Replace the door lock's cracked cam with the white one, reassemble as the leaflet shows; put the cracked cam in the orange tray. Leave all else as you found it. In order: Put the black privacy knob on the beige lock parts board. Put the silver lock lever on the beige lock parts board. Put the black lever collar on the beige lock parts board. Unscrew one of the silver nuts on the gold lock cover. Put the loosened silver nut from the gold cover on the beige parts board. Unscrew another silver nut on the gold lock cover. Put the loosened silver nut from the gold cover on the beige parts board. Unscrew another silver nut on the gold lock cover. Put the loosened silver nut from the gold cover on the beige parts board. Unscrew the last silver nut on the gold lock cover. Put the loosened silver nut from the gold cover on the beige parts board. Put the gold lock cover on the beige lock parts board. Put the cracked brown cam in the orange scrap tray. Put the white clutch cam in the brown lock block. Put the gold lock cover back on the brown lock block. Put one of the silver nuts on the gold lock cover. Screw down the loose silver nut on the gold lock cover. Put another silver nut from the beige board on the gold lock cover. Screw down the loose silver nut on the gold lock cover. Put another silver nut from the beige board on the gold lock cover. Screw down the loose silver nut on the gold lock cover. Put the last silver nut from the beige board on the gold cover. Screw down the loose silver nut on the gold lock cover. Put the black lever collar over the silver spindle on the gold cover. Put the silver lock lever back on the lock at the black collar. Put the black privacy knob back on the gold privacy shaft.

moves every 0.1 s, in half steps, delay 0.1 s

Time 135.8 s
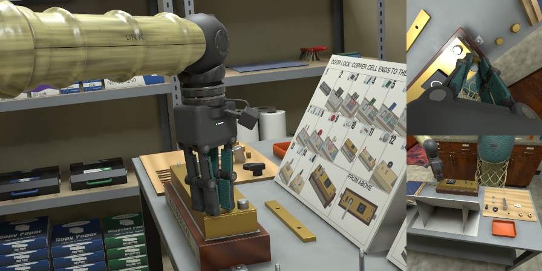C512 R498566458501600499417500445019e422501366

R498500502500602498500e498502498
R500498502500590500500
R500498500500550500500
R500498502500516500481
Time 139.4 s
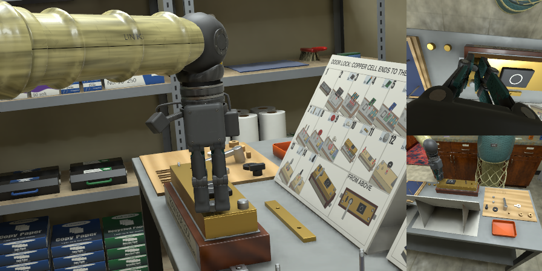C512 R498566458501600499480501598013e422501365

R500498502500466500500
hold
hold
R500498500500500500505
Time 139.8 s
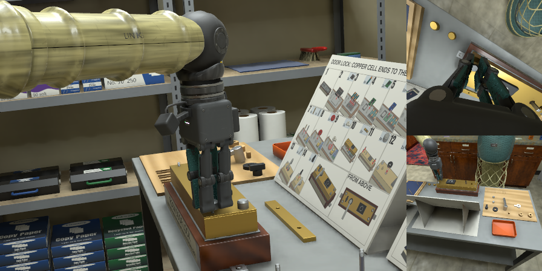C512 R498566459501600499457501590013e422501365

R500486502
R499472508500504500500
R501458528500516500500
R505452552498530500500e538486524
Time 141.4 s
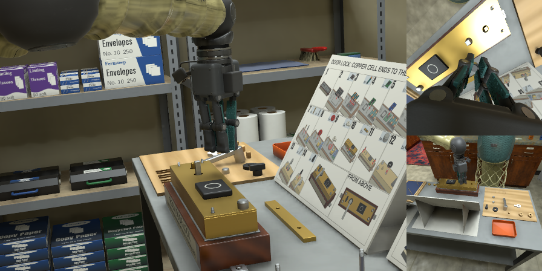C512 R504559520501600499574500568014e465490407

R507526594500556500500e548502581
R507528592502554500500e541502578
R506532588502554498500e540512581
R508534586502552498500e535512577
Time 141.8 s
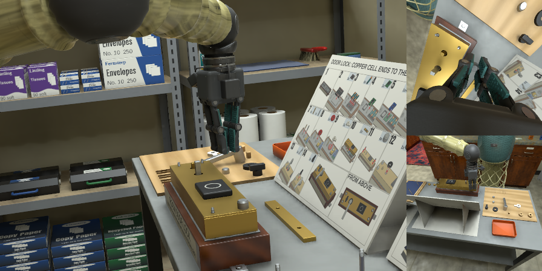C512 R506565540500600499595500532014e475491425

R508540586500552498500e534516582
R506548582500550500500e529520576
R504556572502544500500e524524569
R504558558502534498500e520534558
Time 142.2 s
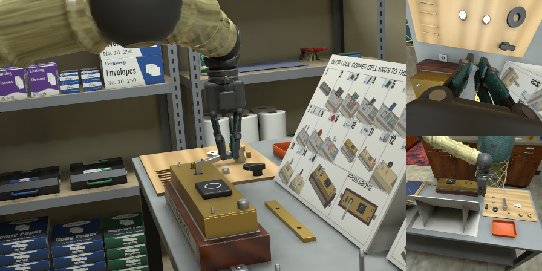C512 R507574556500600499600500500014e482495443

R504552534502520498500
R502542514502510498500
R498530502
R500516498500500500500
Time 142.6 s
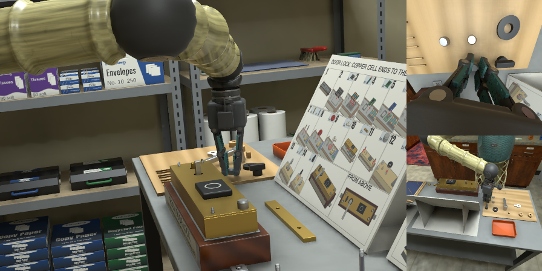C512 R508584562501600499599499486014e484500448

hold
hold
hold
R500498500500500500514
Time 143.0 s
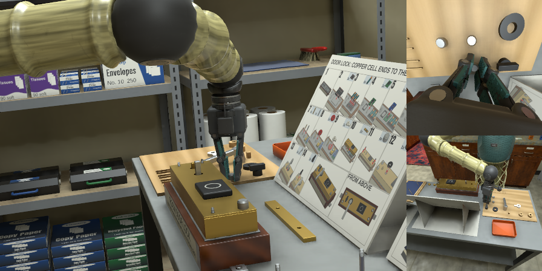C512 R508586562501600499599499486014e484501448

hold
hold
hold
R498498500
R498486500
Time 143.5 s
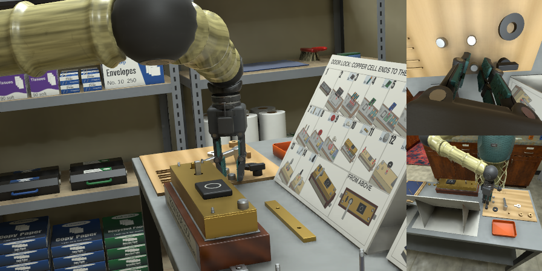C512 R508586562501600499599499486028e484500448

R500470500e497488492
R501448492500508500500e496482487
R501434480500518500494e492470475
R503428457500540500500e485460456
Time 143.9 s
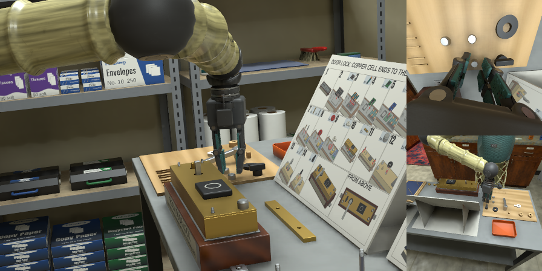C512 R508577561501600499598499482028e482495444

R499438435500558500500e475462437
R503446420500572500500e471468426
R502454413500578500500e467472420
R503462410500580500500e465478423
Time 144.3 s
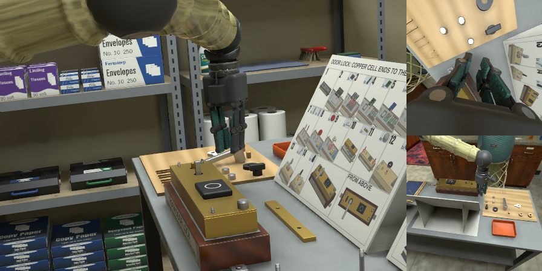C512 R508563544501600500576499435022e476488429

R501468411498582502500e460480419
R503470408500584502500e459484426
R503474406500586500500e455486422
R503476406498586500500e453488425
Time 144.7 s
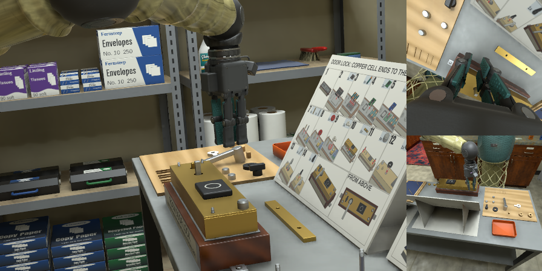C512 R509558527501600500531500405022e467485412

R501480407498586502500e452492429
R503484406500586502500e447496428
R502486404500586500500e446500430
R502490404498588500500e444498432
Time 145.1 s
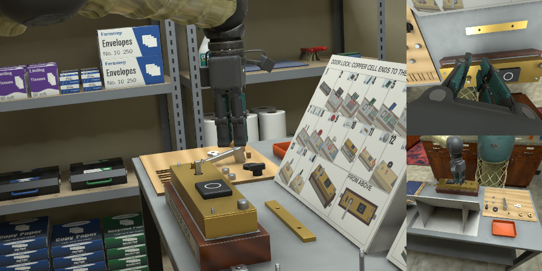C512 R509553503501600500460501408022e455484396

R502492404498588500500e445502438
R503496406500588500500e444508440
R502500404500588500500e442512441
R500508405500586502500e442516445
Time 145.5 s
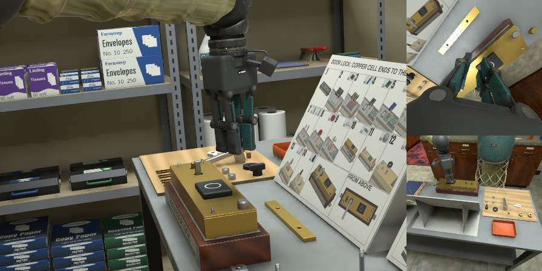C512 R509552485501600500416501446022e442486382

R501516409498584502500e445520448
R503528418498578500500
R503540431498566500500
R501538455500540500500
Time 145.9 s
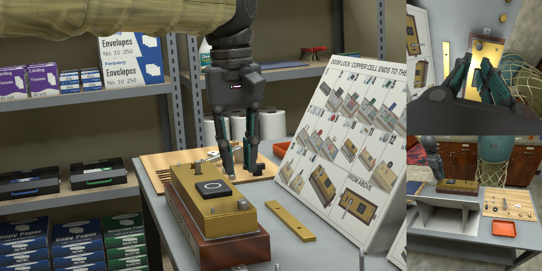C512 R510557466501600500400501503022e432490373

R499530480500518500500
R499516496
hold
hold
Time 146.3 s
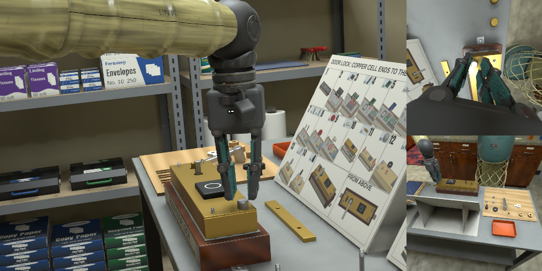C512 R510563461501600501401500517022e430491371

hold
R500500502
R501500504
hold
hold
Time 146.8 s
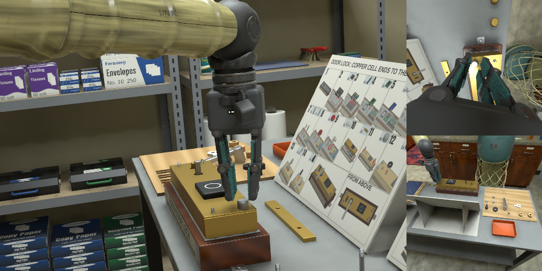C512 R510563461501600500401501516022e430491372

hold
R498508502
R498516502498500500500
R498518500
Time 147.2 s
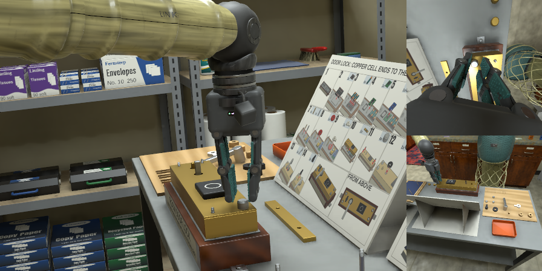C512 R510565462500600500401500516022e431491372

R500516500
R500510500
hold
hold
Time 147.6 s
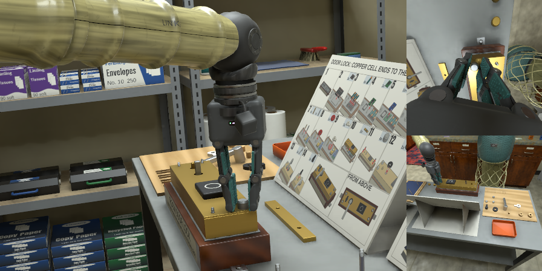C512 R510567461500600500401500516022e431492372

R498498502500500498478
hold
R500500502500500500500
hold
hold
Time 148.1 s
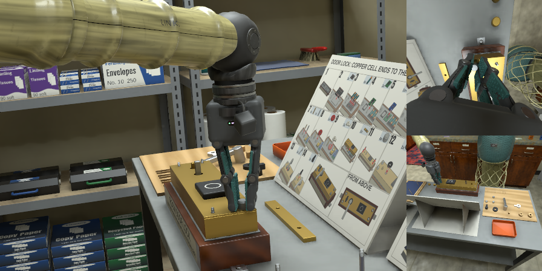C512 R510567461501600499401501517013e431492372

hold
R500500502500458500500e500508498
R500500502500416500500
R500500502500398500500
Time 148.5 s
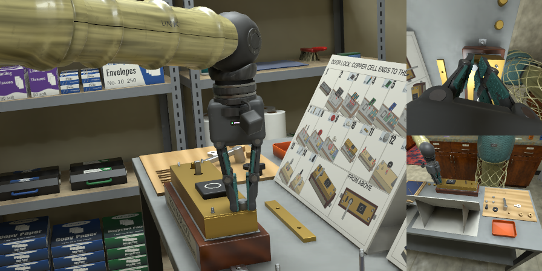C512 R510567461501600499401501487013e431493372

R500500502500396500500e497506496
R500500502500396500500
R500500502500398500500
R500500502500398500500e500502500
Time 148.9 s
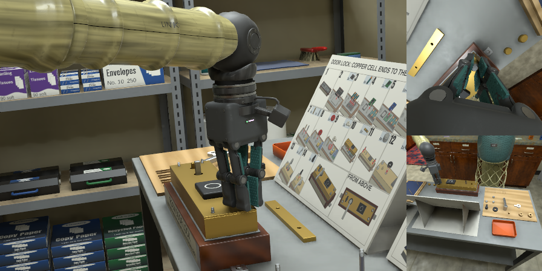C512 R510567461501600499446500416013e431493372

R500500502500396500500
R500500502500398500500e502506502
R500500502500398500500
R500500502500398500500
